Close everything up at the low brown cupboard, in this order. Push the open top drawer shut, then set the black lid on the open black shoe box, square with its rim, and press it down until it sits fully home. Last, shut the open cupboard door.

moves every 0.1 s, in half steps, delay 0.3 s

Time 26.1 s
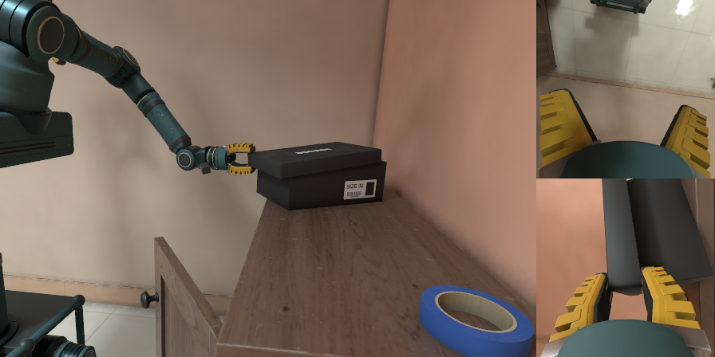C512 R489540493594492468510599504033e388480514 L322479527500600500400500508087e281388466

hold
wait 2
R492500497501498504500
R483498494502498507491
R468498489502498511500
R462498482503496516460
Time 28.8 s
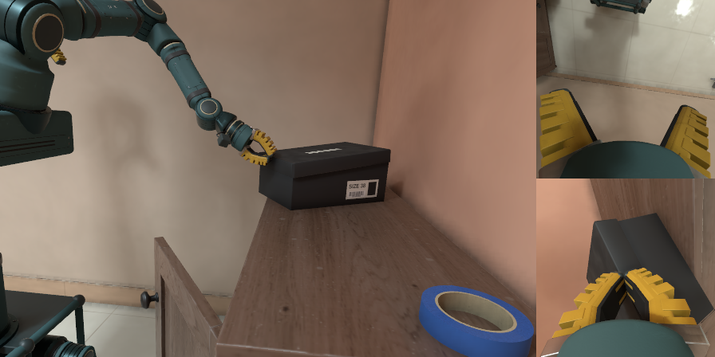C512 R502534473584550480451587512000e410447507 L322479527500600500400500508087e281387467

hold
R496496499
R494488498
R494474498
R500464500
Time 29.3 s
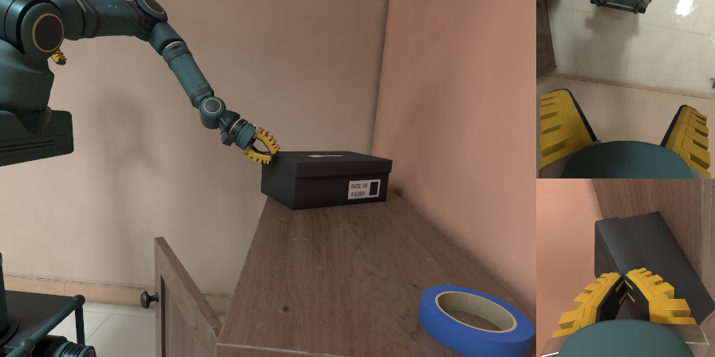C512 R504534474584550480451587512000e411447507 L322479527500600500400500508087e281387467

R520462509499502502500
R544468520499504502500e500502500
R567484532499504502500e506530508
R581496542501506503500e517560512
R588500544501506503500
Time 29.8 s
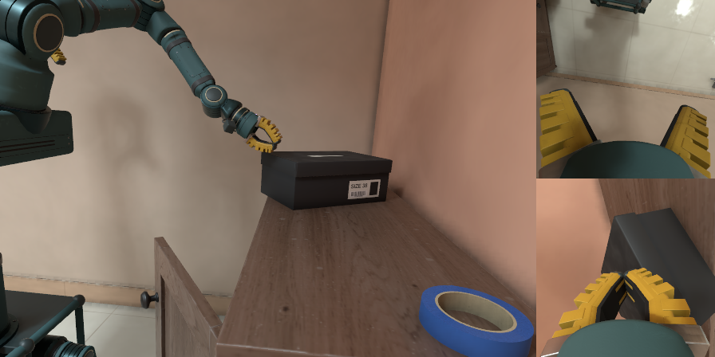C512 R506525475584551480451586512000e409441505 L322479526500600500400500508087e281387467

R588502544501506503500
R583506540
R574510537500504500500
R556512528500504500500
R541516523
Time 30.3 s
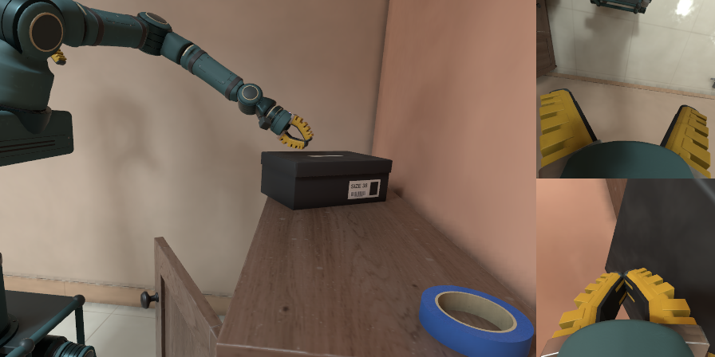C512 R527524484581553475450585515000e414457508 L322479526500600500400500508087e281387467

R525512513
R513510507
hold
R502502501
hold
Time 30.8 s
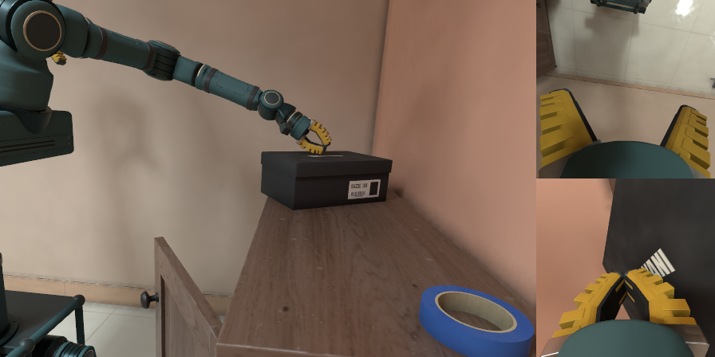C512 R541528492581553473450585516000e421475506 L322479527500600500400500508087e281387467

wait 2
R500508500
R500516500
R500518500
R500518500
R500520500
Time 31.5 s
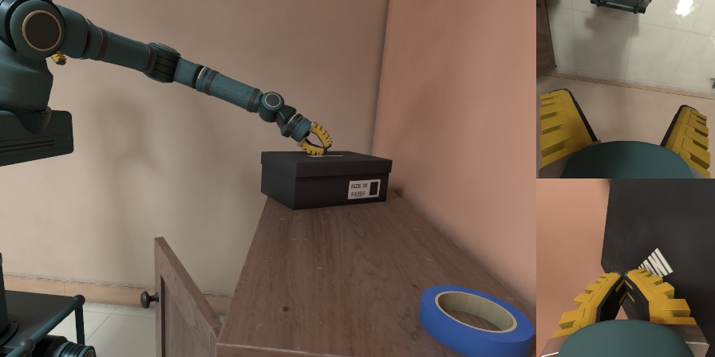C512 R541529492581553474450585516000e422476505 L322479527500600500400500508087e281387467

R502520501
hold
R502522501
hold
hold
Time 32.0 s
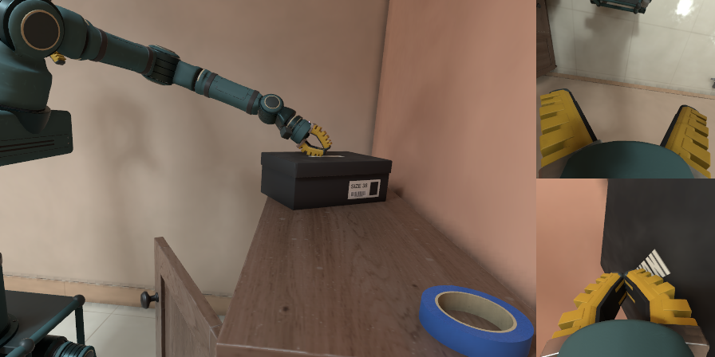C512 R541530492581552474450585516000e422478505 L321479526500600500400500508087e281387467

R504504501
Re498510499
Re494526500
Re492534499
Re490534499
R498506499
